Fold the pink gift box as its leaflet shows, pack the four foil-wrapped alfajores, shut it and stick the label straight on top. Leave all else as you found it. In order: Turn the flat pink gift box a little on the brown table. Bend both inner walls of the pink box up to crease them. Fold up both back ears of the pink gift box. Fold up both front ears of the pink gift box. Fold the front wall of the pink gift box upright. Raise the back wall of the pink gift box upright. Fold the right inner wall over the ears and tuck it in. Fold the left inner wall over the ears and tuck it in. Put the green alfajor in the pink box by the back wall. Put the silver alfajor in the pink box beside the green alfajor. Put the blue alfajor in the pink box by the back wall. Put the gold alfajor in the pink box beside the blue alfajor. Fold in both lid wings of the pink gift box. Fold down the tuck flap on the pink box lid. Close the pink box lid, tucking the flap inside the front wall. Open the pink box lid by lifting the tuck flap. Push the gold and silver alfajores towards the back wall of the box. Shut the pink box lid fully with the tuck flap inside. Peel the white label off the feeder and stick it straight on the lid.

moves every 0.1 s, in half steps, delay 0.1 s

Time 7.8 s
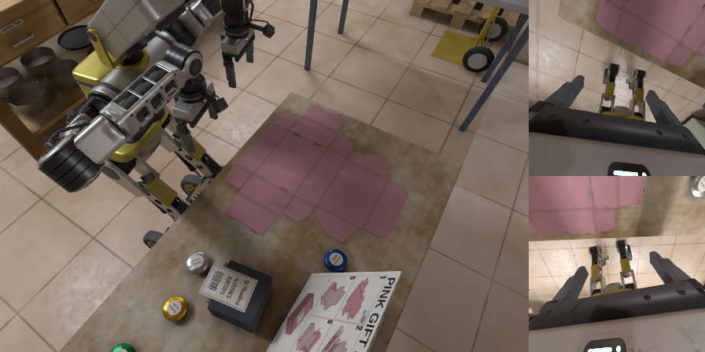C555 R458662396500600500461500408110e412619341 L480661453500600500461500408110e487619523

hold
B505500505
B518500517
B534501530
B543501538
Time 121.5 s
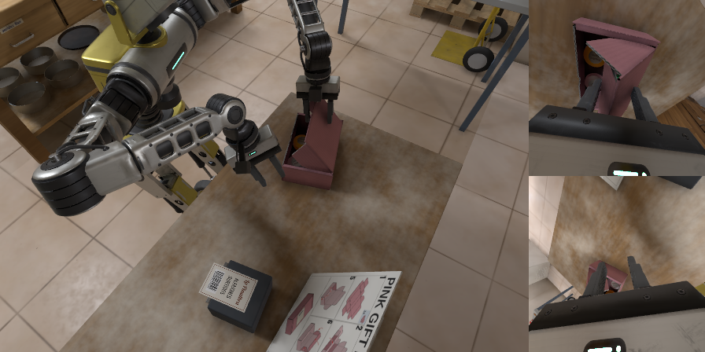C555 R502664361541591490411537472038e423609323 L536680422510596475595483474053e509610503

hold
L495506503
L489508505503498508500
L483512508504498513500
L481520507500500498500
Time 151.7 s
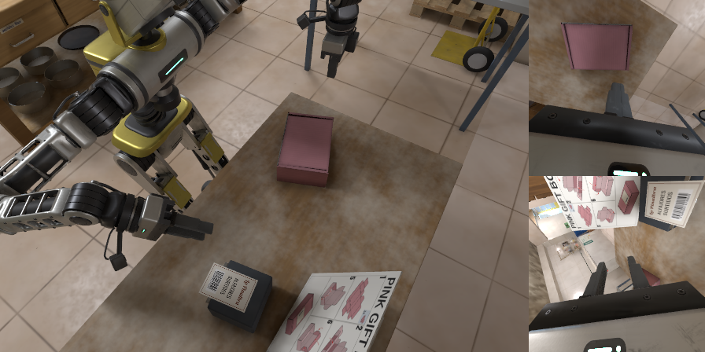C555 R467651320587549495452587513038e352648334 L541644425500600500540500591000e513596491

L500500500 B501500454
B501500470
R504500501 L502500502 B500500487
L501500504
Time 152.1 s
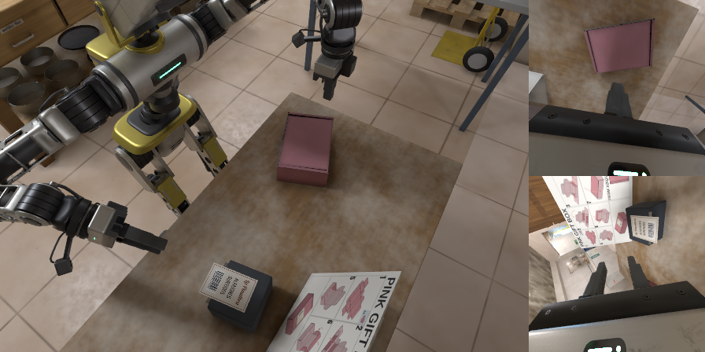C555 R448651313585549483454587519038e337648344 L536644407500600501553499585000e518596477

R502500502
hold
R500500500
hold
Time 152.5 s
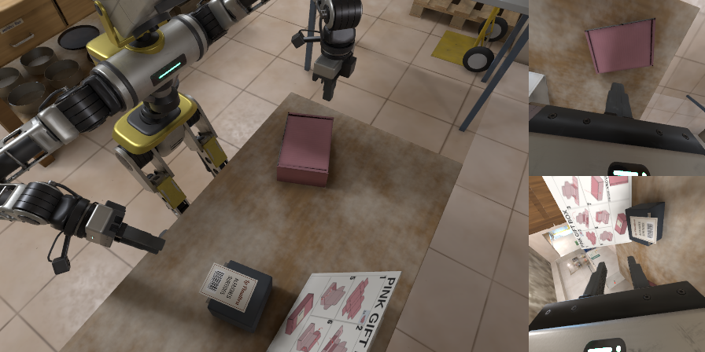C555 R448651313585549483454587520038e337648344 L536644407500600500553500585000e518596477

hold
R500504500 L500502500
R500514500e500514500 L500512500e500512500
R500528500e500530500 L500528500e500530500
R500540500e500540500 L500544500e500542500
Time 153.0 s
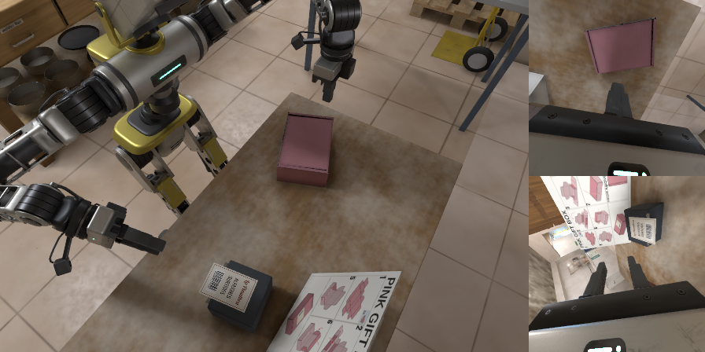C555 R448652313585549483454587520038e337649344 L536645407500600500553500585000e518596477

R500550500e498544502 L500552500e502546500
R500554500e497544504 L500552500e502546500
R500548500e500544502 L500546500e502544500
R500540500e500542500 L500540500e500540500
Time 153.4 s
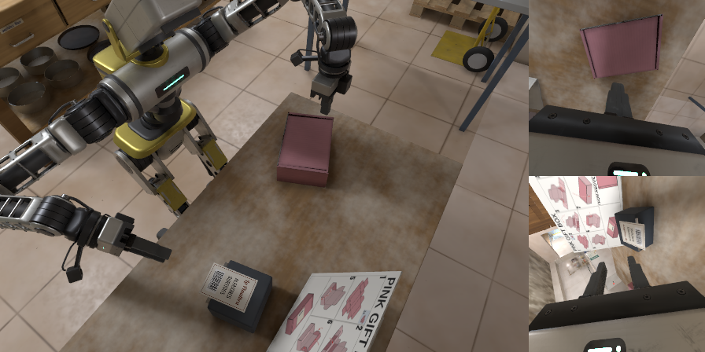C555 R448664313585549483454587520038e336658345 L536657407500600500553500585000e519606477

R500538500e500540500 L500538500e500540500
R500540500e500540500 L500540500e500540500
R500538500e500540500 L500538500e500540500
R500538500e500540500 L500538500e500540500
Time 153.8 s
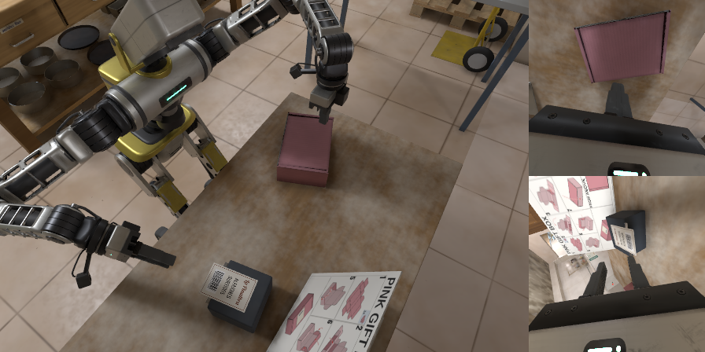C555 R448671313585549483454587520038e336667345 L536665407500600500553500585000e519615477

R500534500e500538498 L500534500e498538500
R500522500e503534496 L500522500e496530499
hold
L500500500
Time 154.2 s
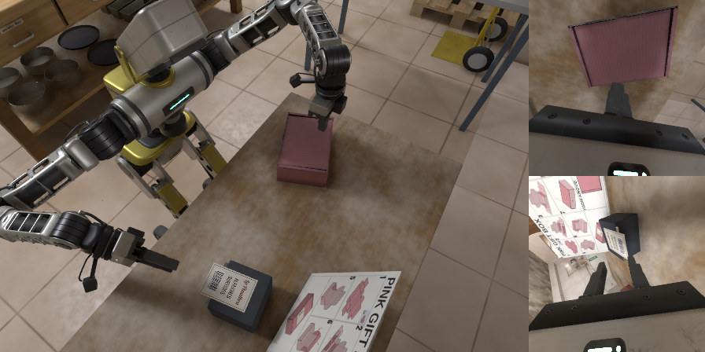C555 R448678313585549483454587520038e337675344 L536672407500600500553500585000e519623477

R500500500
hold
hold
R521534495
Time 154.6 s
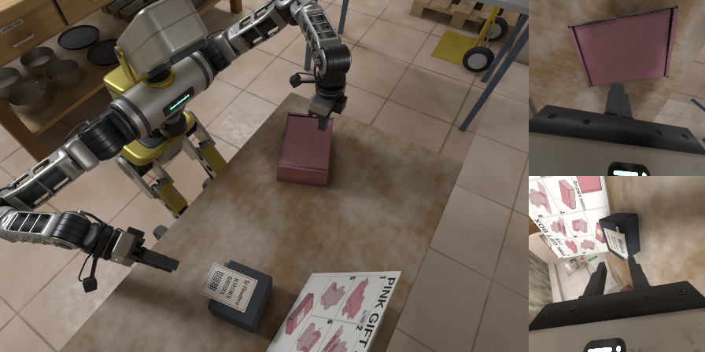C555 R448678313585549483454587520038e337675344 L536672407500600500553500585000e518623477

R542564492
R546560492
R535536495
R519516497
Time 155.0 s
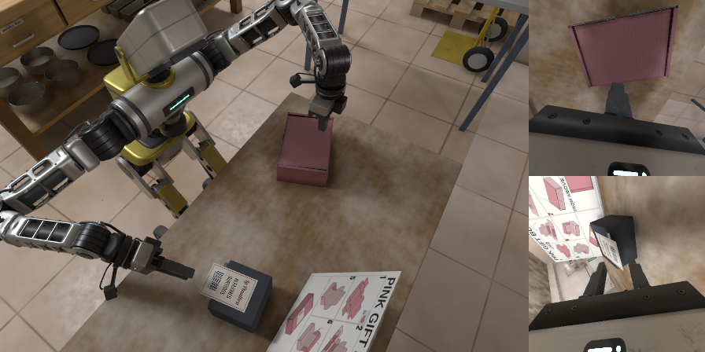C555 R456689312585549483454586520038e340672341 L536672407500600500553500585000e519623477

hold
hold
hold
R516508498
R535514497500498500500
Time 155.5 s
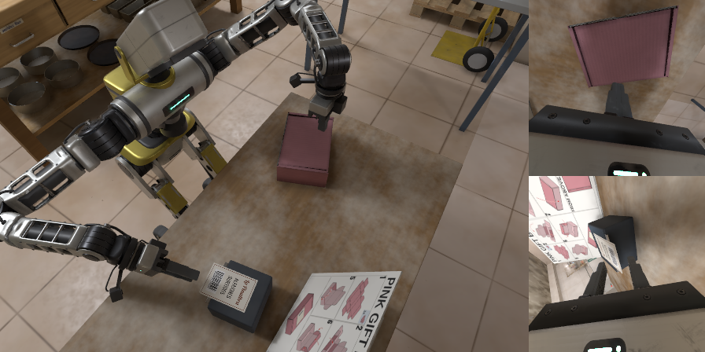C555 R457690312585549483454587520038e341671339 L536672407500600500553500585000e519623477

R543518498
R537514497500498500462
R522510499
hold
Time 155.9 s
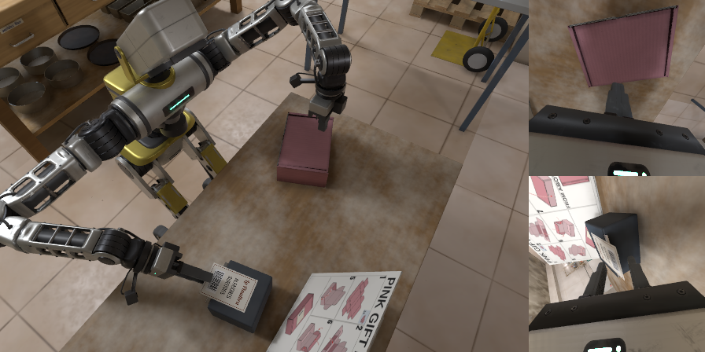C555 R464692311585549484454586519038e347667334 L536672407500600500553500585000e519623477

hold
R498520502 L504504503500498500500
R498514502 L516506527500484500500
R497500506 L531510555500468500500
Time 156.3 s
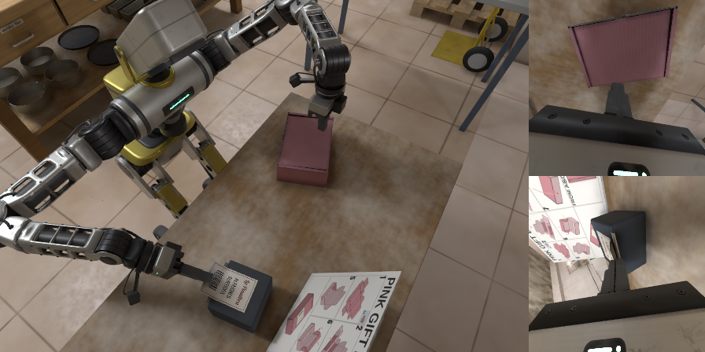C555 R466690311587546483457588518000e348666334 L536672408500600500553500585000e519623477

R496474532501498506500 L537514570500460500500
R497446562501494504500 L535512570500460500500
R513442581500492502500 L526510556500468500500
R534458592 L519508537500478500500
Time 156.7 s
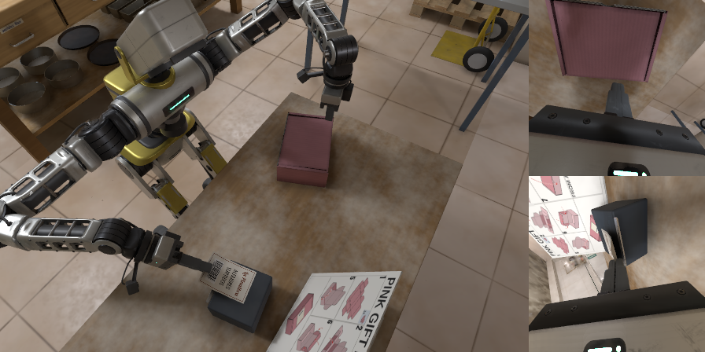C555 R466687315586548485454587518000e347666334 L542674419500600500532500595000e520625489

R545472593500494500500 L512504518
R551476594
R553480594502496500500e573448470
R553482594502496498500e582438477
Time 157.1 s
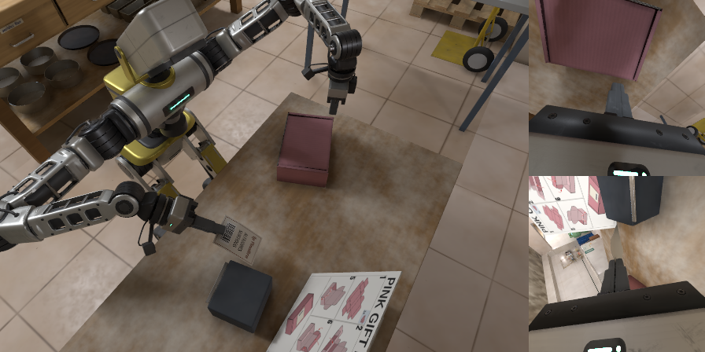C555 R475677337587549489453587515000e357659329 L546675426500600500519500598000e520626493

R554482592500496498500
R556484593500496498500
R557484595500496500500
R557482595500496500500e614444508
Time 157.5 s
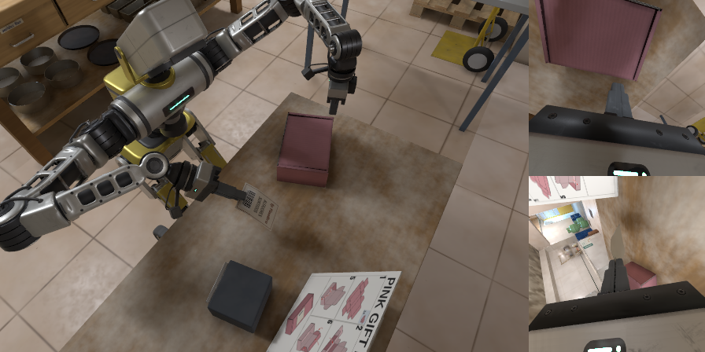C555 R487673357587548491453587514000e377647325 L546675426500600500519500598000e520626493

R555482595500496498500e612446520
R555482595500496498500e611452530
R555484595500496500500e610458540
R555486595500496500500e604464549
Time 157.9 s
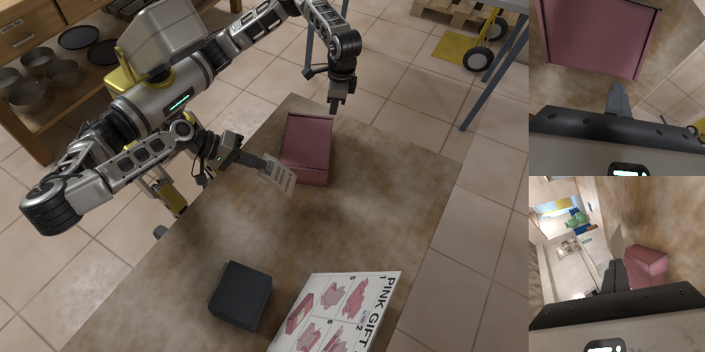C555 R499670378588548494453588513000e402635329 L546675426500600500520500598000e520626493

R555486595500494498500e597470556
R555492597500494498500e594478562
R553506594500494498500e590490563
R548522588500494498500e582504560
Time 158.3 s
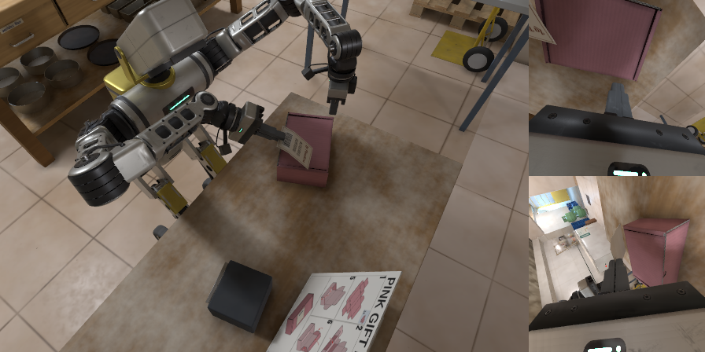C555 R510667395588547496453588511000e424628341 L546675426500600500520500598000e520626493

R532534559500494498500e559516539
R514538530500494498500e534520517
R503526508
R500510502
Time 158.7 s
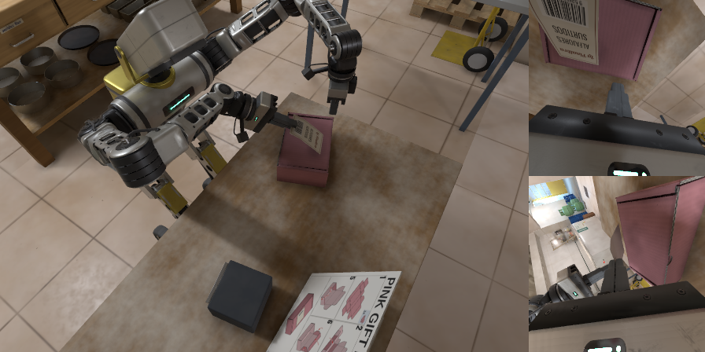C555 R518673411589546500454588509000e437630349 L546675426500600500520500598000e520626493

hold
hold
R496524499500498500500 L486514470500498500500
R492548501500496500500 L472528440e501494450
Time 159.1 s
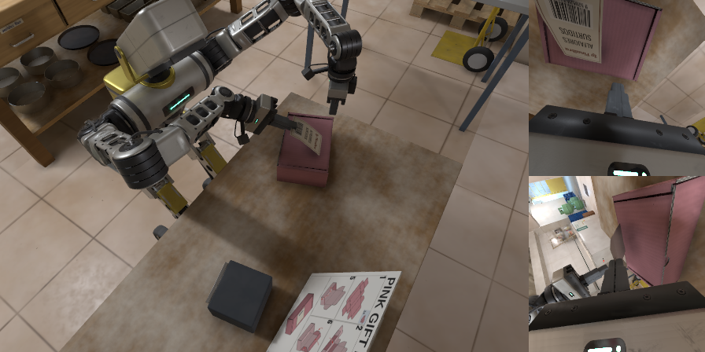C555 R518674412589546501454588509000e437631349 L546675426500600500520500598000e520626493

R490560499500496500500 L468536425e501496437
R492556501500496500500 L471540431500498500500e502502442
R502538502500496500500 L480558453e508512459
R510518501 L489570476e511520479
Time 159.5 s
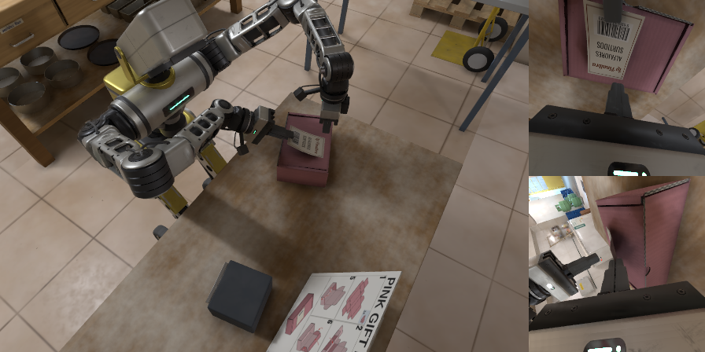C555 R517686412589546503454588508000e440638348 L540683412500600500518500598000e520626481

R510506501 L495556493
R504500501500500500514 L498532498
R502494498
R502490500 L500512500
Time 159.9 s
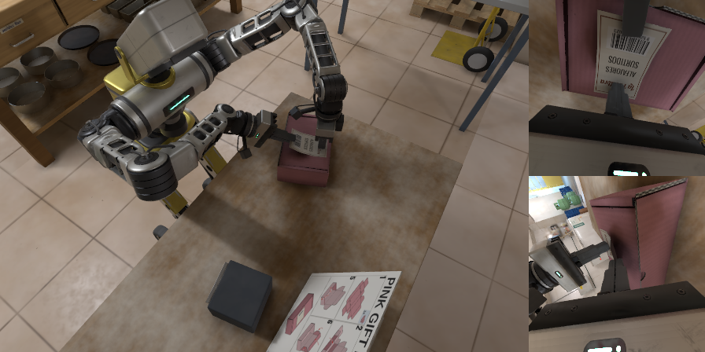C555 R518688412589546504454588507000e441640348 L538693409500600500518500598000e522629479

R490492501
R469498504
R455502506
R448506509
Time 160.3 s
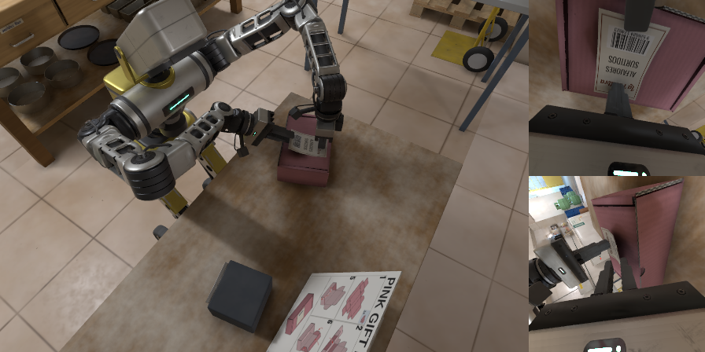C555 R516687412589546504454588507014e440639347 L538693409501600500518500598000e522629479

R452520507e500500500
R463536507
R486548502
R506552499 L496512499
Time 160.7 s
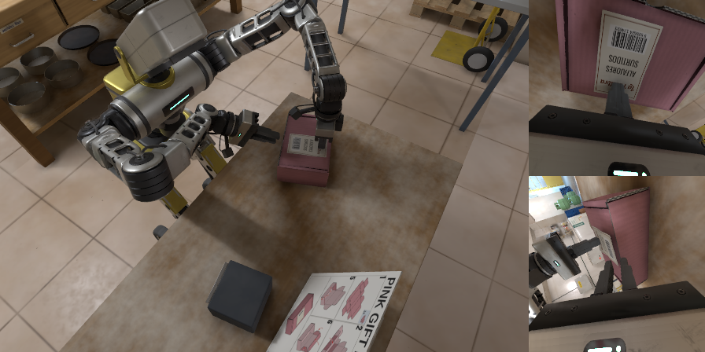C555 R505690414589546504454588507014e440640347 L538693409501600500518500598000e522629479

R515534496 L479512503
R512512498 L457512506
L444514510
L438514513
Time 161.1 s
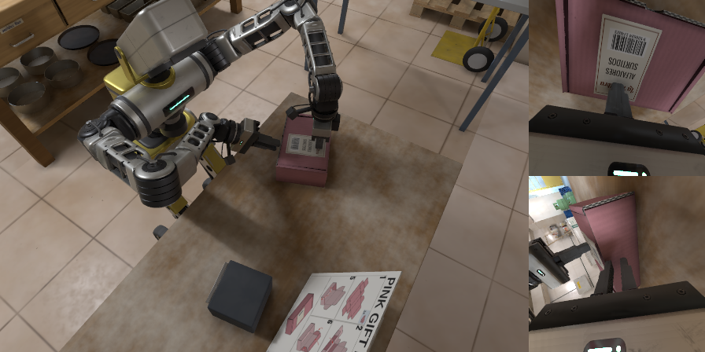C555 R506697414589546504454588507014e443645347 L537693409502600499517500598000e522628480

L436514513
L436514513
L438514513
L442514512
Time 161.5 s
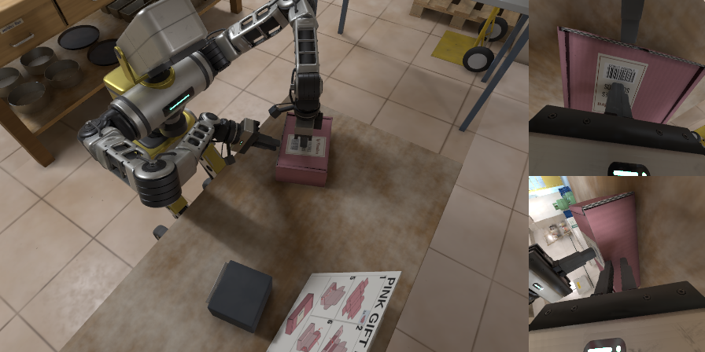C555 R506698414589546504454588507014e443645347 L524693411502600499518501598000e520625483

L458512508
hold
L487512504
hold
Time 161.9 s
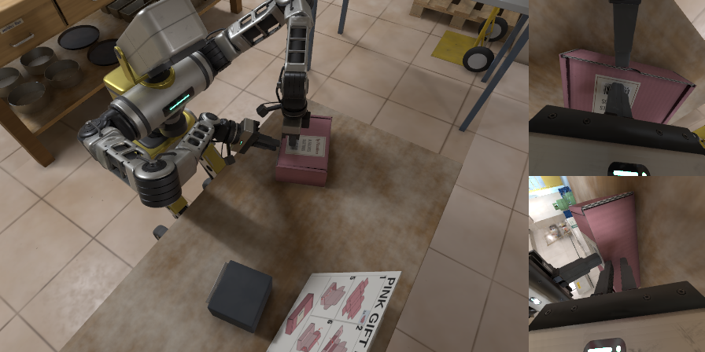C555 R506698414589546504454588507014e443645347 L517694412502600499518500598000e519624483

R505492495 L493506505
R489464478 L498470516e492488517
R476432456500502498537 L506434531501498504540
R476426438500500500500e412448451 L519422551500498502540
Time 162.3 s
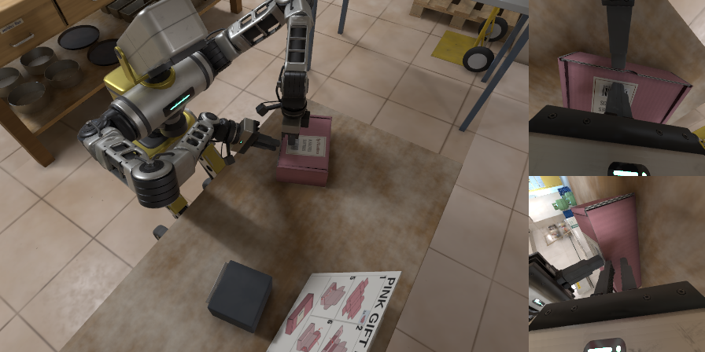C555 R506695412589546504454588508014e440643345 L517692414501600500518500598000e519623485

R491434424e398458449 L532438573500500502538
R500438417e395470455 L540454586
R499440419e400478464 L540462590
R497450435 L538460588
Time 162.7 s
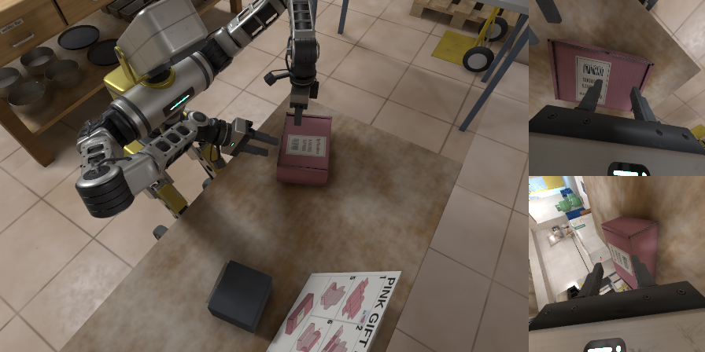C555 R502680397589546504453588507050e419634335 L523678428500600499517501599050e516623500

R496466457 L535456584
R499482480 L529462565
L520470543e501522524
L511484522
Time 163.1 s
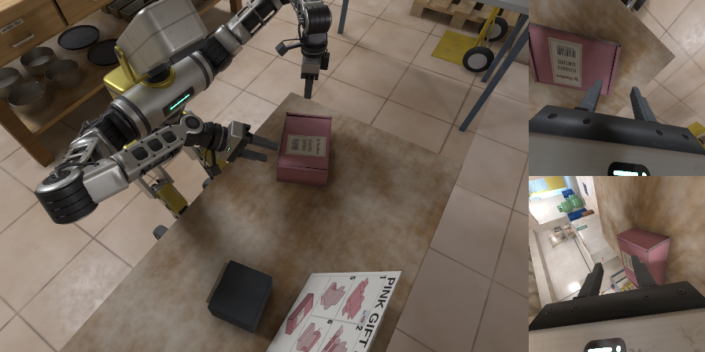C555 R502672387589546504454588507050e407632331 L530669445499600499517501598050e514628514

hold
hold
hold
L500500500
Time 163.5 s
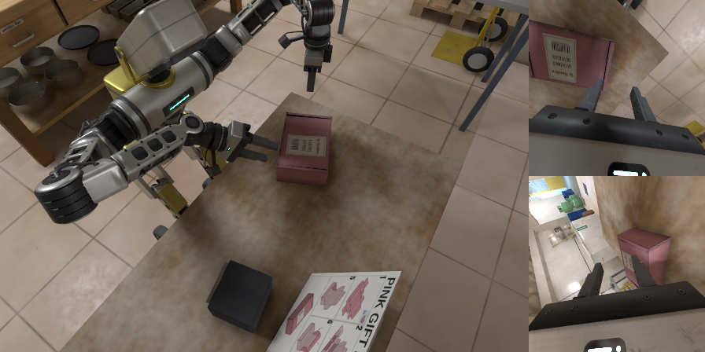C555 R502672387589546504454588507050e407632331 L531667448500600499517501598050e515630516

hold
R500502500
hold
hold
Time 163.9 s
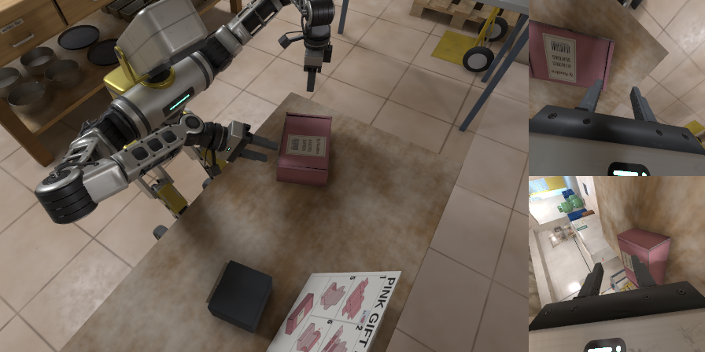C555 R502672387589546504454588508050e407632331 L531667448500600500517500598050e515630516

hold
hold
hold
hold
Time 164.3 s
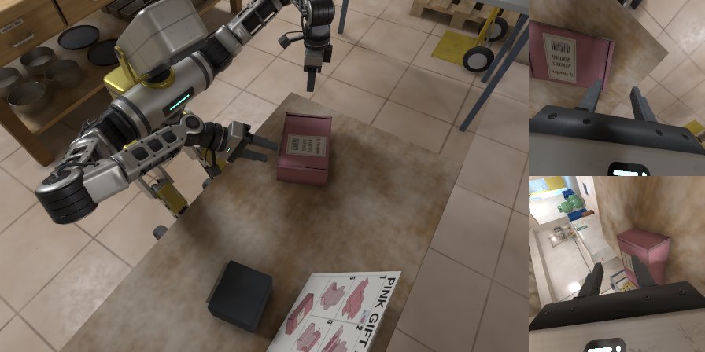C555 R502672387589546504454588508050e407632331 L531667448500600500517500598050e515630516

done
